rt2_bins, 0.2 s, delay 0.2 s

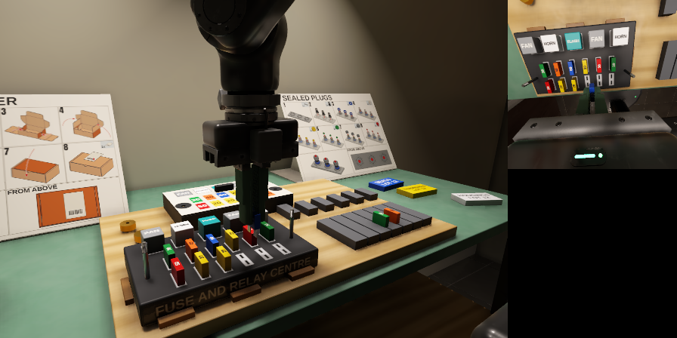R 389 229 117, 0 -1 -100, -3 -100 1, 8. Camera 71 415 270, 83 -50 -25, -51 -86 0

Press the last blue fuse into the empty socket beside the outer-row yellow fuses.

0 128 128 124 128 128 128 255
